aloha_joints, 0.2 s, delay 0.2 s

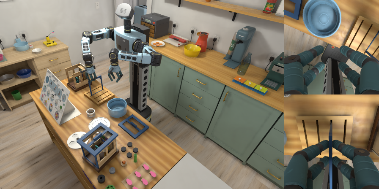R joints 95 3 -101 68 -80 80 -31, 504 47 188, 0 4 -100, 8 -100 -4, 1, tips 18 -10 132, 19 7 131, -19 7 131, -19 -11 132. L joints 112 70 -101 117 -79 95 -18, 414 283 279, 0 0 -100, 43 -90 0, 28, tips 19 22 131, 19 -22 131, -19 -22 131, -19 22 131. Torso joints 720. Base. Camera 1090 1278 1100, -54 -55 -63, -73 68 4
[1.954, 1.223, -1.760, 2.046, -1.380, 1.659, -0.311, 0.25, 0.019, 0.022, 0.131, 0.019, -0.022, 0.131, -0.019, -0.022, 0.131, -0.019, 0.022, 0.131, 1.662, 0.047, -1.765, 1.186, -1.399, 1.396, -0.538, 0.01, 0.018, -0.010, 0.132, 0.019, 0.007, 0.131, -0.019, 0.007, 0.131, -0.019, -0.011, 0.132, 0.720, 0.000, 0.000, 0.000]

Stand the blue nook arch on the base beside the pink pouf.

[1.937, 1.257, -1.773, 2.032, -1.407, 1.646, -0.309, 0.32, 0.019, 0.026, 0.131, 0.019, -0.026, 0.131, -0.019, -0.026, 0.131, -0.019, 0.026, 0.131, 1.683, 0.048, -1.751, 1.185, -1.385, 1.420, -0.539, 0.00, 0.018, 0.001, 0.127, 0.019, -0.003, 0.127, -0.019, -0.003, 0.126, -0.019, 0.001, 0.128, 0.720, 0.000, 0.000, 0.000]
